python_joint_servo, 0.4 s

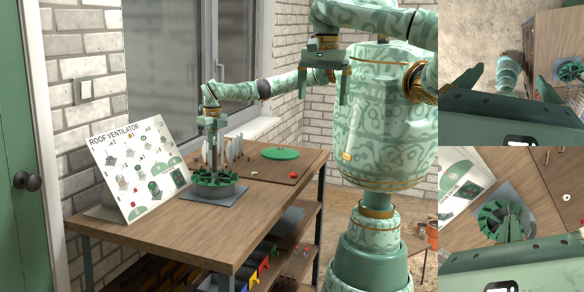R joints 67 40 -60 80 109 -121 -39, 537 -292 163, 0 -1 -100, -92 -39 0, 2. L joints 133 50 -105 102 -106 124 -147, 422 260 433, 0 0 -100, 43 -90 0, 110. Torso joints 407. Base. Camera 1010 1202 621, -30 -91 -28, -95 32 0
right.servo_j([1.170, 0.698, -1.039, 1.389, 1.896, -2.110, -0.679])
right.gripper.move(0.002)
left.servo_j([2.316, 0.874, -1.833, 1.782, -1.857, 2.165, -2.565])
left.gripper.move(0.110)
torso.move(0.407)
base.move(0.000, 0.000, 0.000)

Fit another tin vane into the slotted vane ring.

right.servo_j([1.230, 0.711, -1.058, 1.401, 1.976, -2.176, -0.629])
right.gripper.move(0.022)
